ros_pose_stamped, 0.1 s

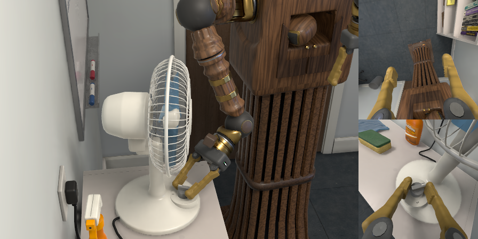R 478 -478 1018, 37 -78 -50, -90 -43 0, 29. L 430 -33 1230, 0 0 -100, 0 -100 0, 100. Camera 1419 -741 1871, -80 21 -56, 26 96 -1
right_pose: {position: {x: 0.4776, y: -0.4779, z: 1.0176}, orientation: {x: 0.734, y: -0.461, z: 0.421, w: 0.268}}
right_gripper: {position: 0.0294}
left_pose: {position: {x: 0.4299, y: -0.0330, z: 1.2303}, orientation: {x: -1.000, y: 0.000, z: 0.001, w: 0.002}}
left_gripper: {position: 0.1000}

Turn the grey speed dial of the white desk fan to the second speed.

right_pose: {position: {x: 0.4769, y: -0.4782, z: 1.0174}, orientation: {x: 0.683, y: -0.533, z: 0.392, w: 0.310}}
right_gripper: {position: 0.0236}
left_pose: {position: {x: 0.4295, y: -0.0333, z: 1.2304}, orientation: {x: -1.000, y: 0.000, z: 0.000, w: 0.001}}
